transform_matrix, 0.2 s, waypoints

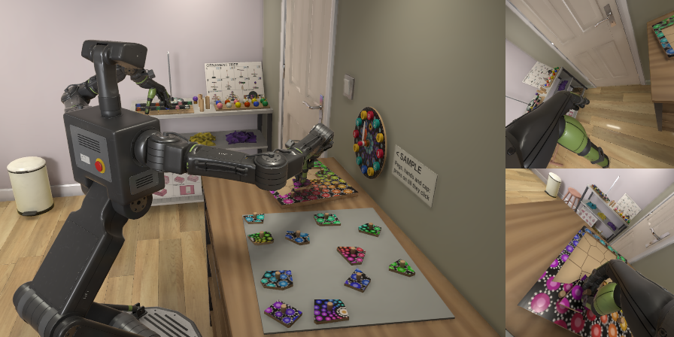R 502 -396 79, -1 0 -100, 54 84 -1, 6, tips 15 36 124, 24 57 125, 6 57 125, -10 42 60, -22 40 54. L 413 269 234, 0 0 -100, -100 0 0, 96, tips 15 12 123, 21 -106 124, 4 -106 125, -13 -107 122, -28 -104 102. Base. Camera -719 -1185 748, 70 59 -40, 64 -77 0
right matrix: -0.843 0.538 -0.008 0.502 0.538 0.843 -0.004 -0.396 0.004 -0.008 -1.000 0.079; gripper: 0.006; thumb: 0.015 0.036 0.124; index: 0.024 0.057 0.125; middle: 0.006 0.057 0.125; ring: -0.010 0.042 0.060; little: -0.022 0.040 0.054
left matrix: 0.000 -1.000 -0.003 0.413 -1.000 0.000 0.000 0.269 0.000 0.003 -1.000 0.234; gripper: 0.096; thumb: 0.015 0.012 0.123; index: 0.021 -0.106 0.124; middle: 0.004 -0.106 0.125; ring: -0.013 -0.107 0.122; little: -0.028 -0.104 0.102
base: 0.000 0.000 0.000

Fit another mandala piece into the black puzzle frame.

right matrix: -0.920 0.392 -0.008 0.501 0.392 0.920 -0.005 -0.348 0.006 -0.008 -1.000 0.077; gripper: 0.000; thumb: 0.014 0.039 0.123; index: 0.023 0.056 0.125; middle: 0.006 0.054 0.124; ring: -0.010 0.041 0.060; little: -0.021 0.040 0.055
left matrix: 0.000 -1.000 -0.002 0.413 -1.000 0.000 0.000 0.269 0.000 0.002 -1.000 0.234
